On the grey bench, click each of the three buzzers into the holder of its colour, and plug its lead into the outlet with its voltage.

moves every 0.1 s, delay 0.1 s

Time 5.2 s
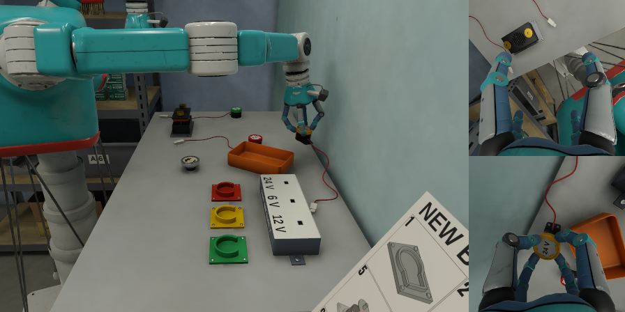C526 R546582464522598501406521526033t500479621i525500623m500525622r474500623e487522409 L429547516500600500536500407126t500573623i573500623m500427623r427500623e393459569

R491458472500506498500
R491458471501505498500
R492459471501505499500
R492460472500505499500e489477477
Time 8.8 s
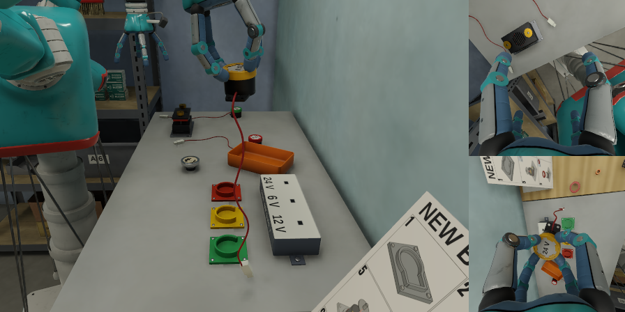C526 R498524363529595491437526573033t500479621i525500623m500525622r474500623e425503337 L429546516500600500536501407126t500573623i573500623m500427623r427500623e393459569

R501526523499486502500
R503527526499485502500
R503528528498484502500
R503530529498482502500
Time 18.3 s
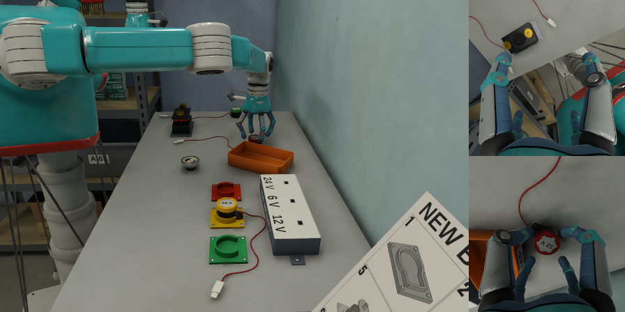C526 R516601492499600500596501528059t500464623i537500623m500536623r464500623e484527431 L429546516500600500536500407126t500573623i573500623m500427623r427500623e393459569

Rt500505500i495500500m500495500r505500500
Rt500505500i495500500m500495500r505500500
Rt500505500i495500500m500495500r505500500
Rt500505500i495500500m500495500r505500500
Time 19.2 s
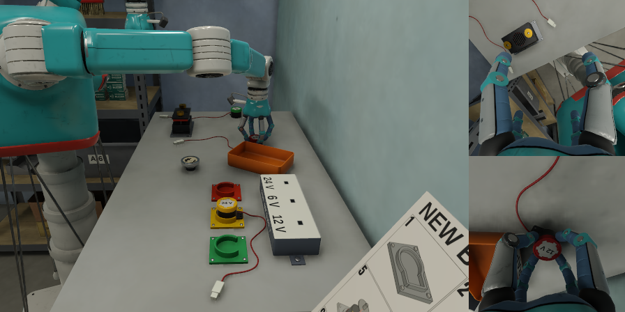C526 R516603493499600500596501528041t500474624i527500624m500528624r473500624e484528431 L429546516500600500536500407126t500573623i573500623m500427623r427500623e393459569

Rt500525487i467500480m500466480r534500480
Rt500524487
R499496500i468500481
R498486498
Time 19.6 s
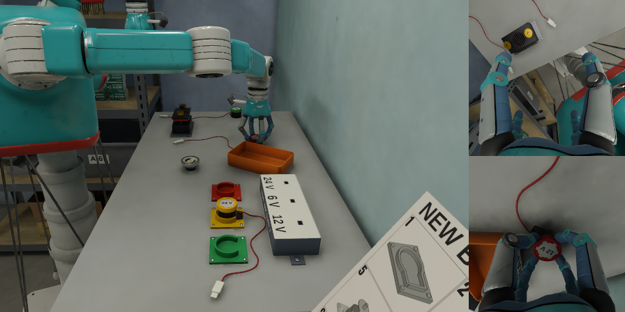C526 R516603493499600500596501528037t500476623i525500622m500526623r475500623e484528431 L429546516500600500536501407126t500573623i573500623m500427623r427500623e393459569

R497474496500501500500r532500481
R493466491500509500500
R488464485500519500500e504472477
R482473481500528501500e502473474
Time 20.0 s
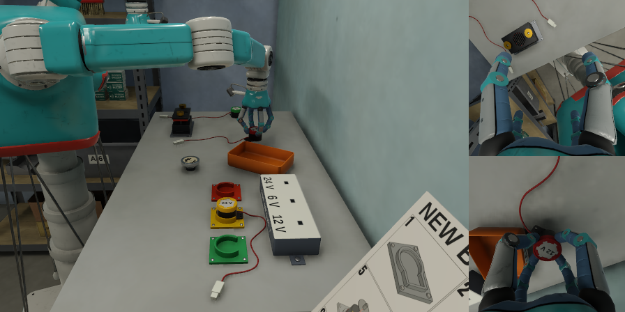C526 R514594491499600500597501523037t500476623i525500622m500526623r475500623e485522427 L429546516500600500536500407126t500573623i573500623m500427623r427500623e393459569

R479485479500535501500
R478493478500539500500
R478497478500540500500
R478498478499540500500
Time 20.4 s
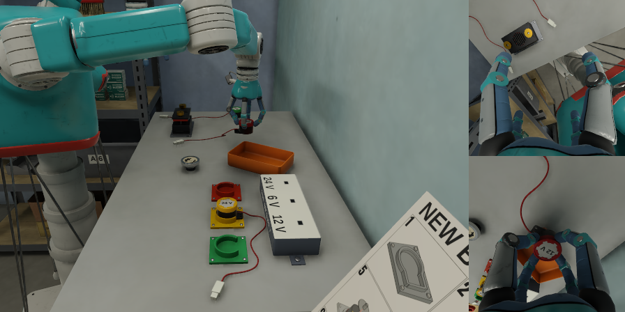C526 R507587483499600500598501482037t500476623i525500622m500526623r475500623e486513415 L429546516500600500536500407126t500573623i573500623m500427623r427500623e393459569

R478498479500539500500
R479499480500539500500
R479499479500540501500e496488481
R480499479500540501500
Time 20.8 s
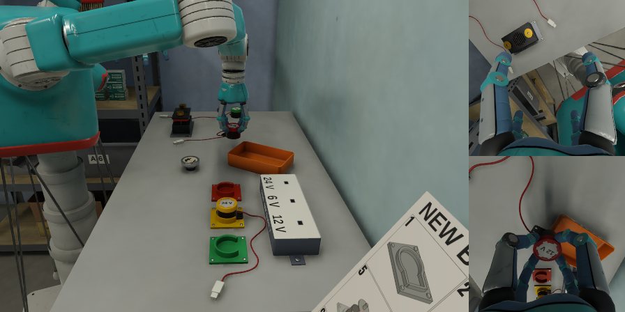C526 R498586474499600500571501430037t500476623i525500622m500526623r475500623e485508405 L429546516500600500536500407126t500573623i573500623m500427623r427500623e393459569

R481499479499539500500
R485499478499539500500
R488498477500539500500
R491499476500539500500
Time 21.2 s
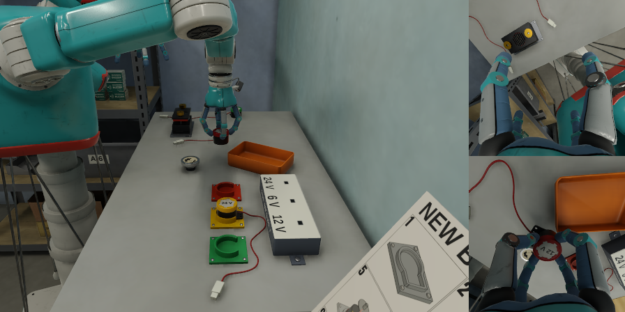C526 R489586463499600500511500401037t500476623i525500622m500526623r475500623e483504397 L429546516500600500536500407126t500573623i573500623m500427623r427500623e393459569

R494499475500540501500e493494480
R498499475500539501500
R502498474499539500500
R505499473499539500500
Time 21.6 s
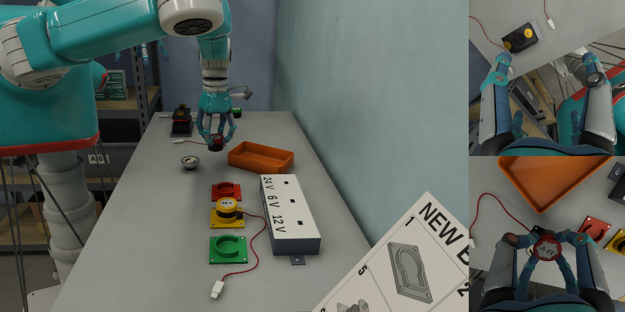C526 R486586454498600501460500408037t500476623i525500622m500526623r475500623e480501387 L429546516500600500536500407126t500573623i573500623m500427623r427500623e393459569

R507499472500539500500
R509499472500539500500
R510499472499538500500e489497480
R510501472499538500500e488496480
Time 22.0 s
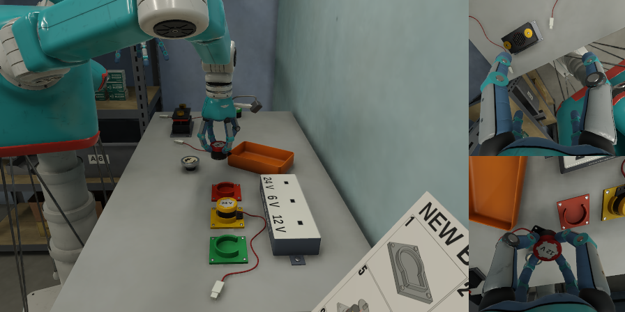C526 R490586441499600501412499453037t500476623i525500622m500526623r475500623e475501377 L429546516500600500536501407126t500573623i573500623m500427623r427500623e393459569

R509503473500537500500
R507511474500533500500
R506518477500527500500
R503520485500516500500
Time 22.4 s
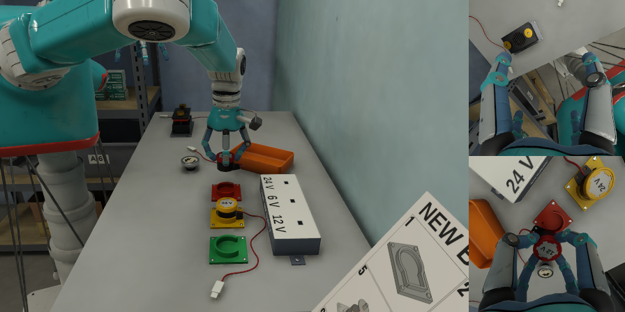C526 R493589428499600501400499505037t500476623i525500622m500526623r475500623e471502369 L429546516500600500536501407126t500573623i573500623m500427623r427500623e393459569

R500517493
R498509498
hold
R499499500t500523488i468501482r533501481
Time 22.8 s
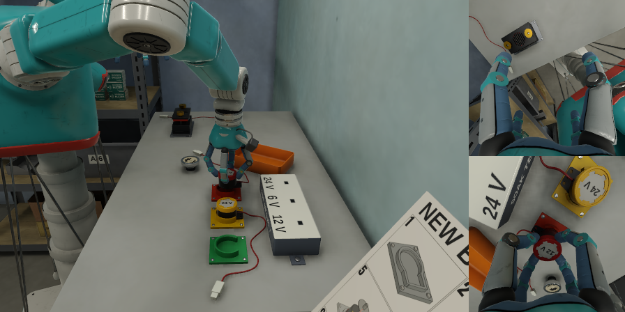C526 R494597424499600501402499520037t500476623i525500622m500526623r475500623e471505367 L429546516500600500536500407126t500573623i573500623m500427623r427500623e393459569

hold
hold
R499502501500498500500
R498506501500496500500
R498507501i468501482r533501480
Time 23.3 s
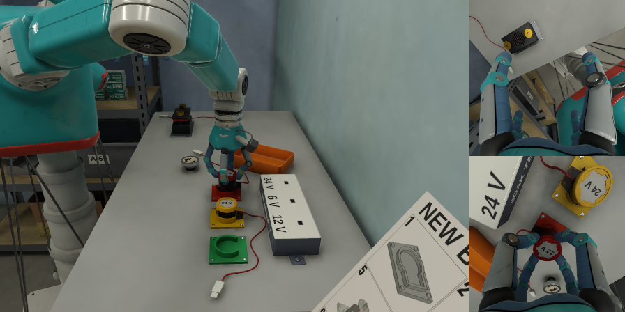C526 R494597424499600501402499519037t500476623i525500622m500526623r475500623e471505367 L429546516500600500536500407126t500573623i573500623m500427623r427500623e393459569

R499506500
R500504500
Ri468501482r533501480
Ri468501482r533501480
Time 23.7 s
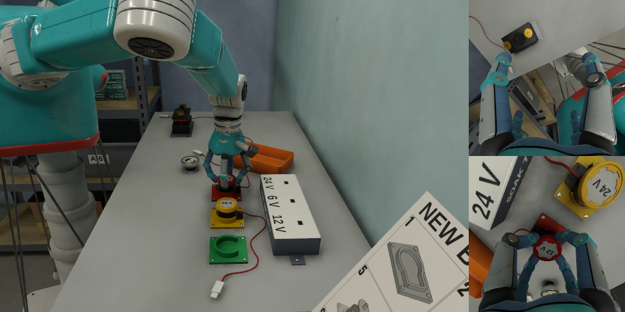C526 R494601425499600501401499516037t500476623i525500622m500526623r475500622e472507368 L429546516500600500536501407126t500573623i573500623m500427623r427500623e393459569

Ri468501482r533501480
Ri468501482r533501480
Ri468501482m500466480r533501480
R499499499i468501482r533501480
R499504500i468501482r533501480
R499510500500499500500i468501482r533501480
R500512500i468501482r532501481
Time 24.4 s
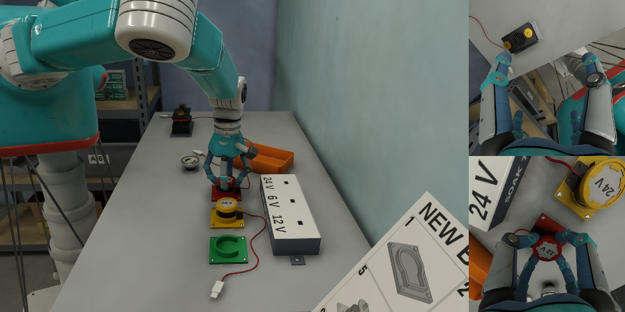C526 R494602425499600501401499516037t500476622i525500622m500526622r475500622e472507368 L429546516500600500536500407126t500573623i573500623m500427623r427500623e393459569

R500514500500500500500e505504506
R500514499
R500514499t500523488i468500482m500467482
hold
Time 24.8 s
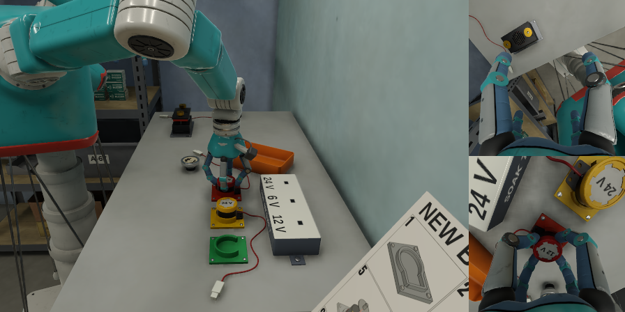C526 R494602425500600501401500516037t500476622i526500622m500526622r475500622e473507369 L428546516500600500536500407126t500573623i573500623m500427623r427500623e393459569

hold
R500509499
R500503499
R500500499
R500497500
hold
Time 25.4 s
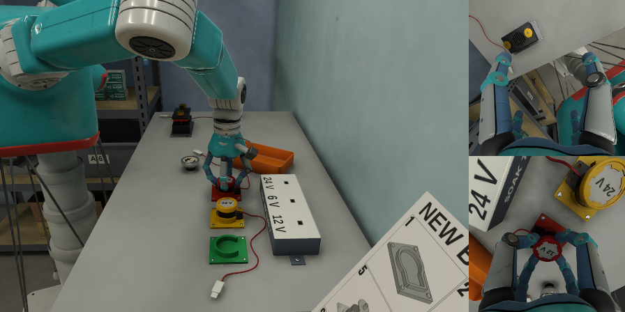C526 R494602425499600501401499516037t500476622i525500622m500527622r475500622e472507369 L429547516500600500536501407126t500573623i573500623m500427623r427500623e393459569

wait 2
R500497500t500512495i482500493m500481493r518500493
R500496500t500501500i499500500m500499500r501500500
Rt500499500i501500500m500501500r499500500
Rt500498500i502500500m500502500r498500500
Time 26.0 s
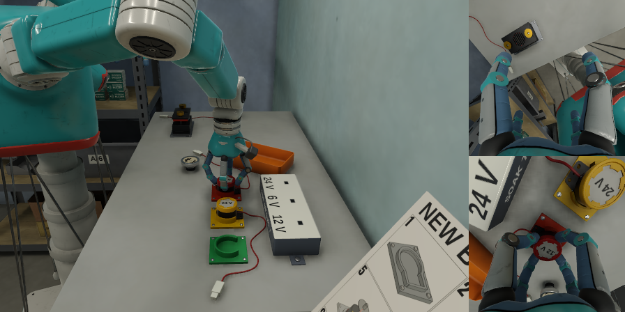C526 R494601425499600501401499516039t500475623i526500623m500528623r474500623e472507369 L429546516500600500536500407126t500573623i573500623m500427623r427500623e393459569

Rt500497499i503500499m500503499r497500499
Rt500491500i508500500m500507500r493500500
Rt500484500i515500500m500515499r485500500
R499496499m500512500
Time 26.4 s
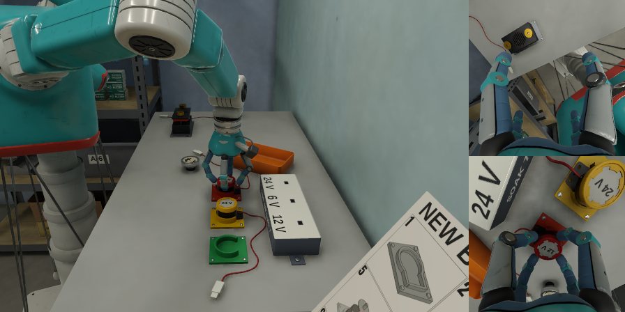C526 R494601425499600501401499515048t500471622i531500622m500532623r470500623e472506369 L429546516500600500536500407126t500573623i573500623m500427623r427500623e393459569

R499485499
R499473500t500496500i504500500
R499464500r498500500
R499462499
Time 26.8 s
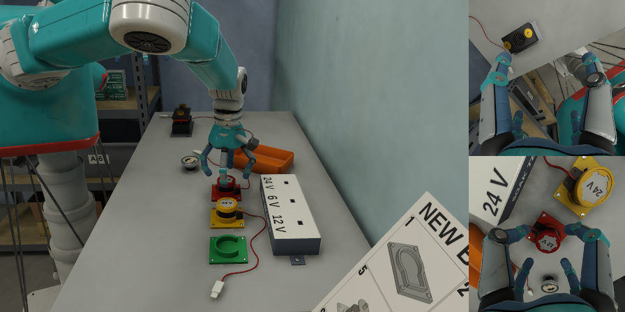C526 R494595425499600501401499516073t500457623i543500623m500543623r458500623e470504367 L429546516500600500536501407126t500573623i573500623m500427623r427500623e393459569

R499469499
R499479500
R499490500
R499497500
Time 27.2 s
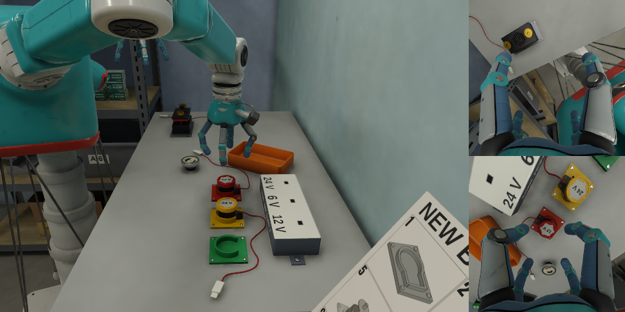C526 R494583425499600501401499516074t500456623i544500623m500543623r457500623e466500364 L429546516500600500536501407126t500573623i573500623m500427623r427500623e393459569

hold
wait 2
B500500501
B499500507
B497500517
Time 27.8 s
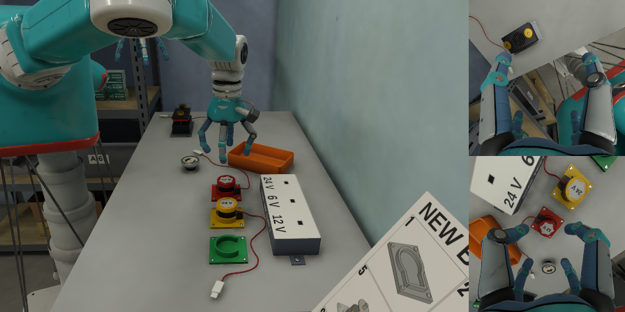C526 R494581425499600501401499515074t500456623i544500623m500543623r457500623e466499364 L429546516500600500536501407126t500573623i573500623m500427623r427500623e393459569

B495500529
R498498500 B494501539
R500498501 L498499500 B493502549
B491503558
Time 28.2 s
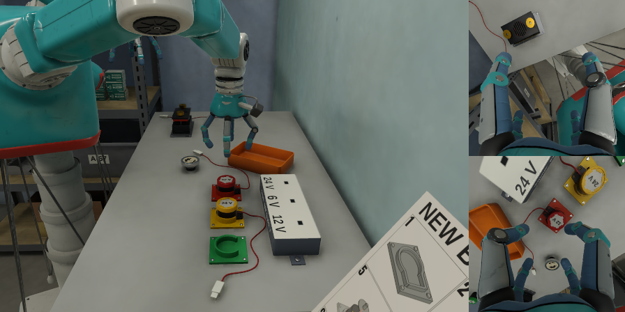C526 R495581432499600501400499508074t500456623i544500623m500543623r457500623e472499369 L424546518500600501543501410126t500573623i573500623m500427623r427500623e385459569

R500499501 L500499501 B490504567
R499499500 B489506574
B488507582
B488509590
